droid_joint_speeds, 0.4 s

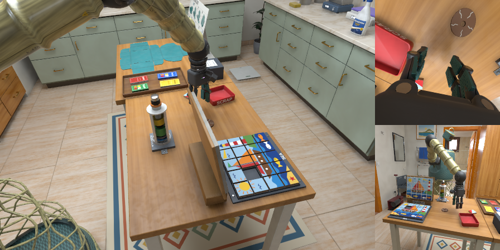R joints 115 22 24 77 -42 -49 -60, 889 -282 63, 0 0 -100, -99 14 0, 55. Torso joints 663. Base. Camera 238 -891 653, 53 57 -63, 70 -71 -6

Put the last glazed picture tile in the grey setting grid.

[-0.20, -0.32, 0.16, -0.37, 0.09, -0.14, -0.10, 0.51, 0.000, 0.000, 0.000, 0.000]
